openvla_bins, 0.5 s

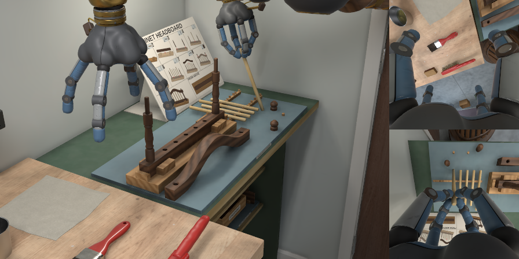R 167 -270 1802, 25 92 30, -94 30 -14, 13, tips 0 -17 179, 17 0 179, 0 16 179, -17 0 179. L -155 -41 1053, 2 90 44, 20 -44 88, 195, tips 0 110 179, 110 0 179, 0 -110 179, -110 0 179. Base. Camera 777, -1 -90 -44

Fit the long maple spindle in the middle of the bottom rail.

142 127 118 128 128 128 0 128 131 127 125 128 126 128 125 127 130 128 127 128 128 128 128 128 128 255 128 128 128 128 128 128 128 128 128 128 128 128 128 128 128
